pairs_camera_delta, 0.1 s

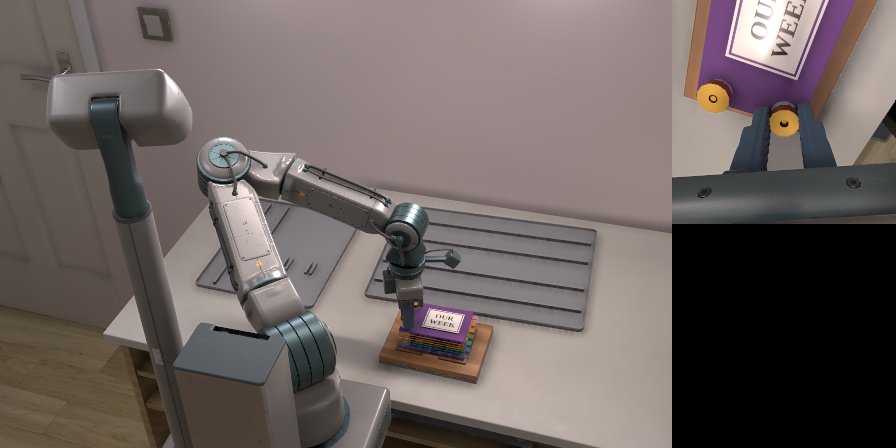R 141 183 1743, 6 80 60, 7 60 -80, 22. Base. Camera 1285, -6 -80 -59

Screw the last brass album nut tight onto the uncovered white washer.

position x=+0 y=+0 z=+1 rotation rx=+0.7 ry=+8.5 rz=+6.9 grip=-3 | base forward=+0 left=+0 turn_left=+0.0
